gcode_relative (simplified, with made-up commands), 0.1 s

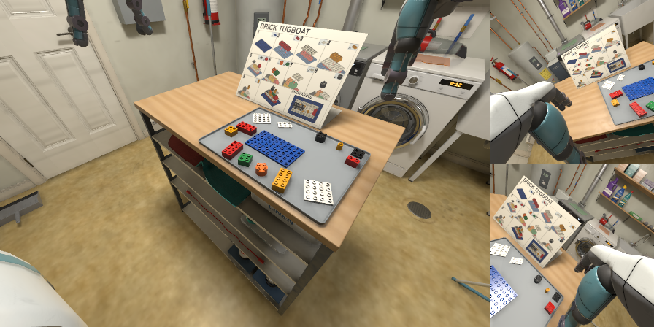R 708 -26 240, 0 0 -100, 100 0 0, 83, tips 21 -14 152, 22 125 154, 8 55 99. L 536 496 299, 0 0 -100, -100 0 0, 119, tips 21 14 152, 30 -130 154, 6 -130 154. Camera 254 39 362, 64 35 -69, 48 -88 0

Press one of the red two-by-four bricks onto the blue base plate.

T1 G91 G1 X0.0 Y0.0 Z0.0 A0.0 B0.0 C0.0 S81.9
T1 M100 (index) -0.8 -5.0 1.6
T1 M100 (middle) -0.6 1.0 -1.0
